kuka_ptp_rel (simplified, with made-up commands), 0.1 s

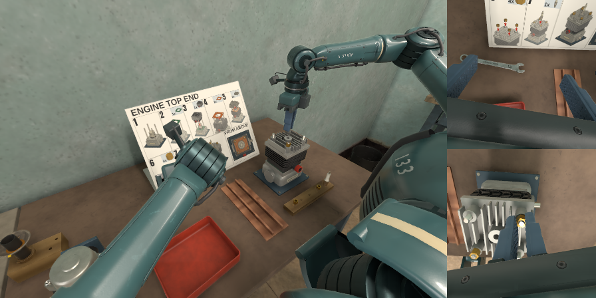R joints 118 29 -108 95 -66 85 44, 462 -112 183, 0 0 -100, 30 -96 0, 12. L joints 113 82 -103 139 -115 64 54, 433 267 183, 69 -13 -71, -18 -98 1, 110. Torso joints 361. Base. Camera 70 389 525, 69 -43 -58, -54 -84 -2

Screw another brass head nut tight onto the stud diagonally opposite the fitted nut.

R: PTP_REL {A1 0.62, A2 -0.20, A3 -0.85, A4 -0.01, A5 0.56, A6 -0.55, A7 8.59}
R: GRIP(6.5)
